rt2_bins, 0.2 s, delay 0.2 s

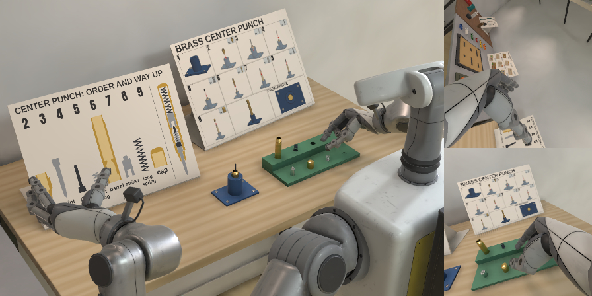R 541 -279 79, 35 64 -68, 88 -48 0, 13, tips 15 30 134, 17 71 136, 7 47 80, -11 43 71. L 398 492 363, 91 -40 8, -41 -90 12, 104, tips 9 10 133, 25 -112 135, 6 -113 135, -11 -113 131. Base. Camera -581 886 1072, 68 -50 -54, -60 -80 -1

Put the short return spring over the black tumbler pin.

0 127 122 125 127 128 127 224 128 128 128 128 128 128 128 128 128 128 128 128 128 128 128 128 128 128 0 128 128 128 128 128 128 128 128 128 128 128 128 128 128 128
